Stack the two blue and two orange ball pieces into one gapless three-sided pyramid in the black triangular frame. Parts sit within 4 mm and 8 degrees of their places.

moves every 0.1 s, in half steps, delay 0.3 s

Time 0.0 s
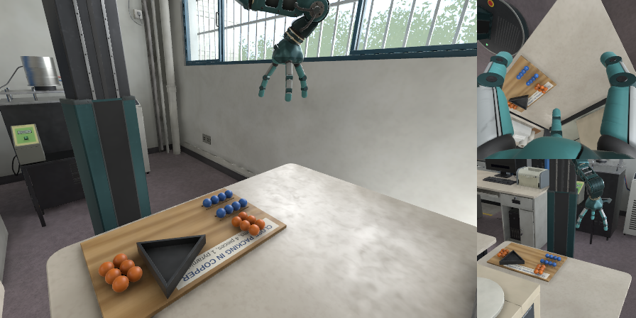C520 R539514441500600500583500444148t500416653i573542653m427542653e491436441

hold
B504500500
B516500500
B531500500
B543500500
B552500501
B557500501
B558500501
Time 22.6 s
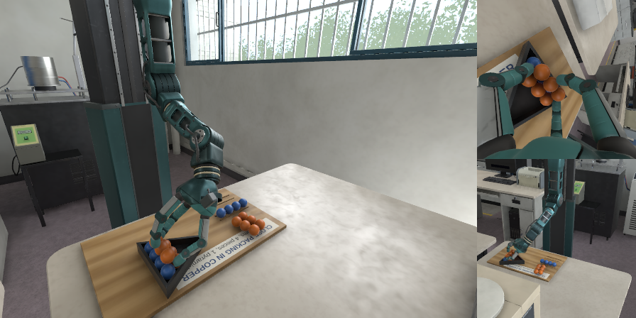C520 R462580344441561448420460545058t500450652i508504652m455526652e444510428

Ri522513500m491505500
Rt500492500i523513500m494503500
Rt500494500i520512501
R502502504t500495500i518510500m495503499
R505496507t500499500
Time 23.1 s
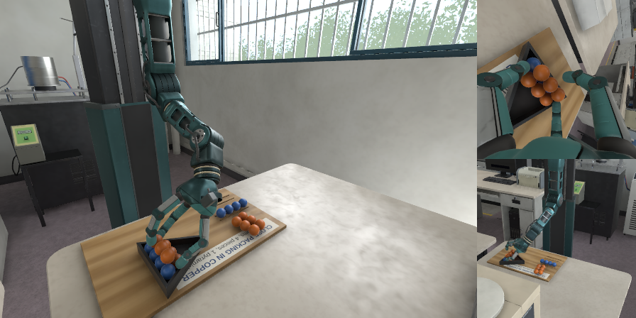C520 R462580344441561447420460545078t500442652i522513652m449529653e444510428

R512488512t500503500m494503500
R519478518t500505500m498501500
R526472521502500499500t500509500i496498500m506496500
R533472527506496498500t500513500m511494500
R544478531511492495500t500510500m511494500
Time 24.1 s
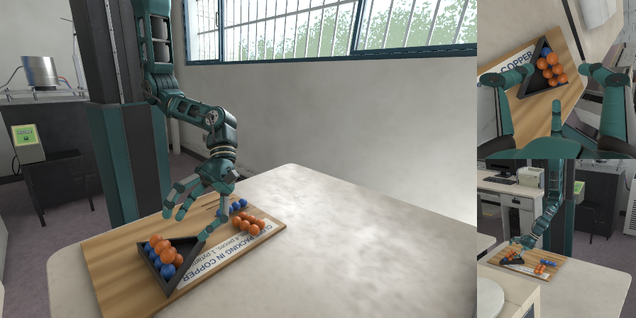C520 R474572353446568449416460536085t500450653i542524652m453527652e441510430

R552502535537474480500t500501500i502501500m502499500
R550504531537472480500
R548508532536472478500
R546510533536472478500
R546510531535474479500
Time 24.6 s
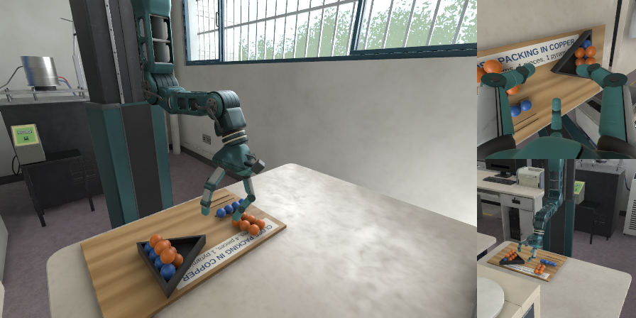C520 R490572365470588464405468501078t500452653i540523652m458524652e442510430

R542514528531476480500
R535518522526480485500
R526520515519486490500
R515516511512492493500
hold
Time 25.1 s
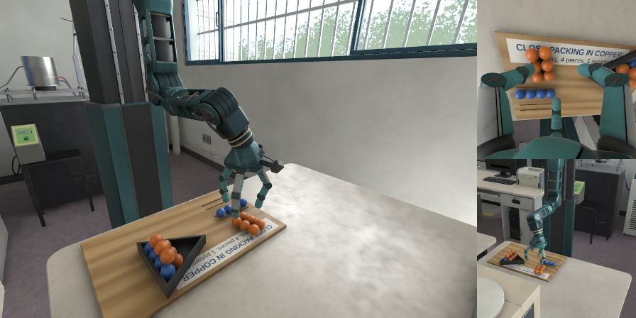C520 R504576374494599490405491469080t500452653i541524652m458524652e448510424

hold
hold
hold
R498518501
R497534503
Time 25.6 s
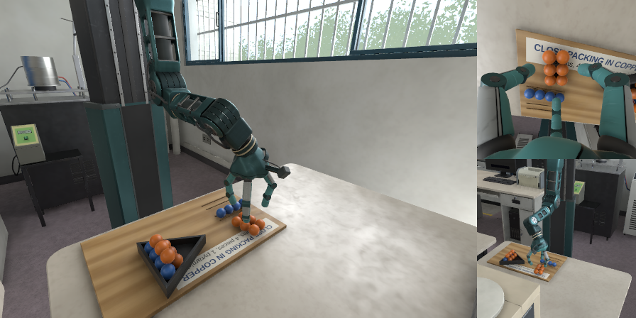C520 R508579377500600500407500462080t500452653i541524652m458524652e450510421

R499540503500498500500
R501538502
R500530500
R500522500t500503500i498499500m502499500
R500514500t500505500i496498500m504498500
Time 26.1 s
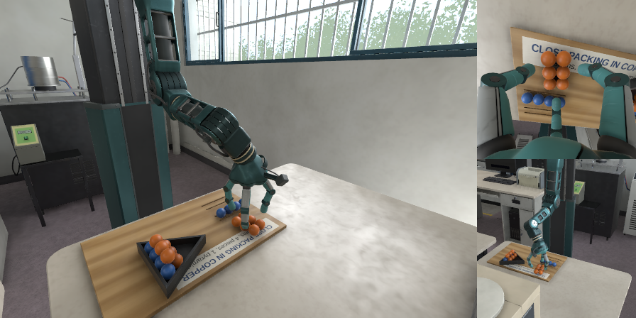C520 R507585377500600500408500462080t500452653i541524652m458524652e451510420

Rt500505500
Rt500505500i496498500m504498500
R500500500t500505500i496498500m504498500
Rt500505500i496498500m504498500
Rt500505500i496498500m504498500
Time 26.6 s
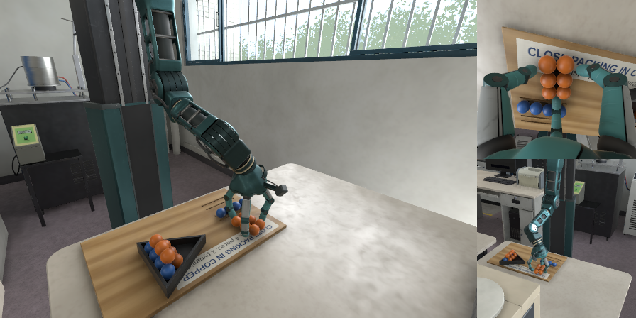C520 R507590377500600500408500462073t500456653i539522652m461523652e452510419

Rt500505500i496498500m504498500
Rt500505500i496498500m504498500
Rt500505500i496498500m499500500
Rt500500499i496498500m499500500
Rt500499500i496498500
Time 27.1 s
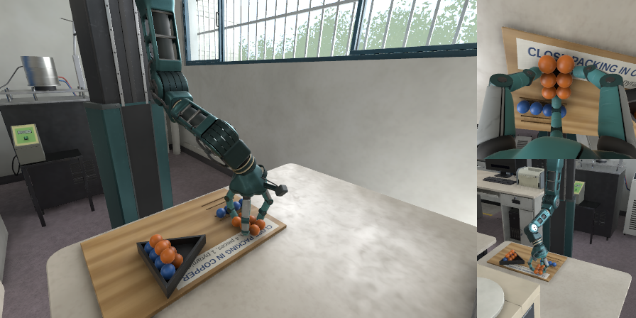C520 R507590377500600500408500462060t500464653i534519652m465520652e452510419

Rt500501500i499500500
Rt500507499i495497499m506496499
Rt500511497i490494496m512493497
Rt500513496i485491494m516491495
hold
R497496499
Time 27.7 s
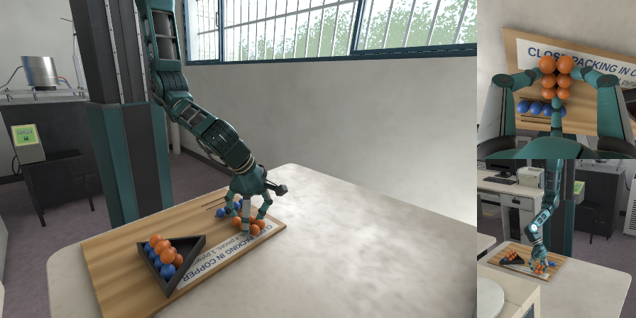C520 R507590377500600500408500462056t500466653i530517653m465520653e452510419

R491480493501498502500m514492496
R481462486500494506500
R468458475500482515500
R455462465498468527500
R448468459498458536500
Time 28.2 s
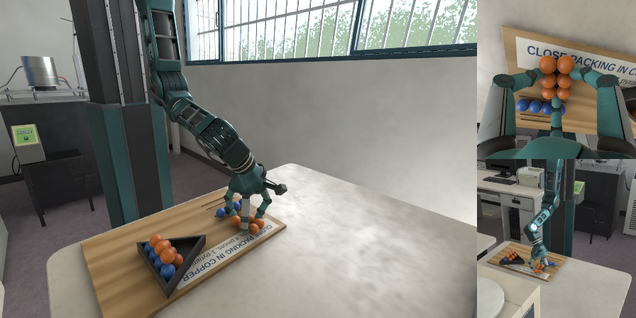C520 R507588377500600500408500461053t500467652i529517652m467519652e452510419

R445476458498450542500
R449482461500448546500
R453484466500448546500
R454486467500446546500
R454488469499446544500
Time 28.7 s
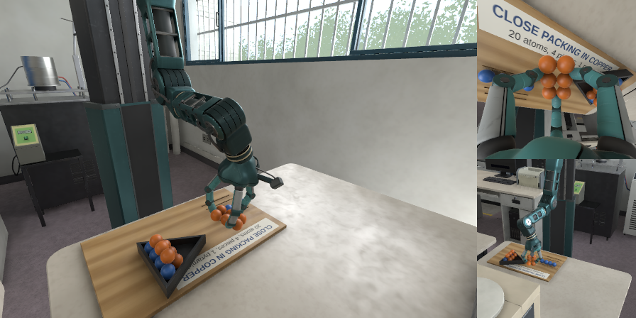C520 R493579367475597494427477435053t500467652i529517652m467519652e456508411

R454492469499448544500
R454494469501448543500i487493496m514493496
R454496469500448541500
R453498470499452539500
R459506474499460533500
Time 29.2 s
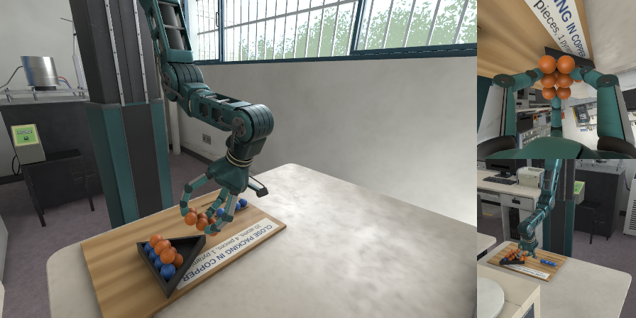C520 R479575358445579473482457412053t500467652i529517652m467519652e465505405

R468512481499472524500
R483510490501484513500m515493496
Rm515493496
Rm515493496
Rm515493496
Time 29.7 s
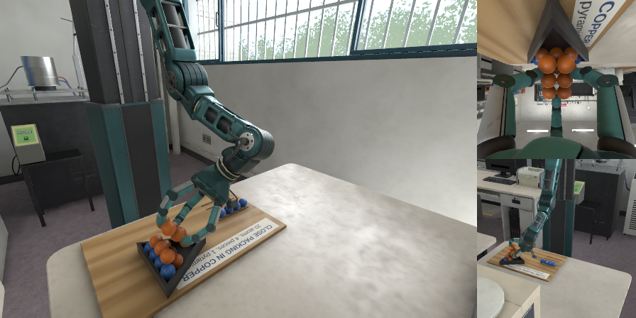C520 R468576349438559449532459414054t500467652i529517652m467519652e467504405

Rm515493496
R500508500498500501500m515493496
R502518499496500502500m515493496
R502520499m515493496
R502518499m515494496
R500516500m515494496
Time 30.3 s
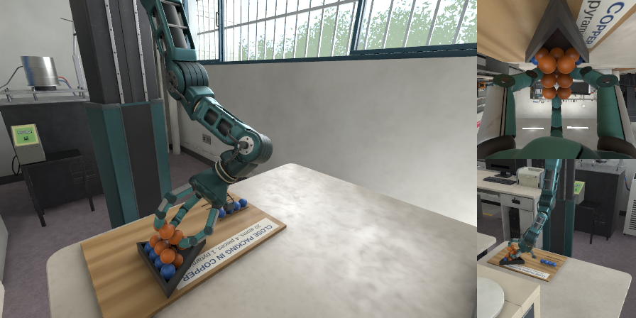C520 R467577349438558447535460415054t500467652i529517652m467519652e468504405

R500512500t500509497i490495497m511495497
R498508501t500503499i497498499m504498499
R500504500t500499500i501500500m499500500
Rt500499500i501501500m499501500
Rt500498500i502501500m498501500
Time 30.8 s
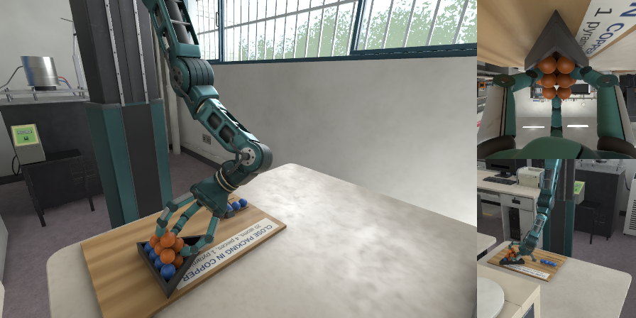C520 R467582349438557446535459416054t500467652i529517652m467519652e471502402

Rt500498500i502501500m498501500
Rt500493500i506504500m495503500
Rt500493500i508504501
Rm498501500
R499500503t500494500m501499500
